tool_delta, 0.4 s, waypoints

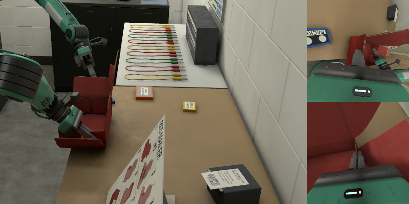R -176 733 1212, 75 66 -1, -3 1 -100, 2. L -203 639 1494, 40 70 -59, 1 -65 -76, 0. Base. Camera 773, 2 44 90, 100 -4 0

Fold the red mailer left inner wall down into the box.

R494497506501501497498 L501519514501502501503 B500500499
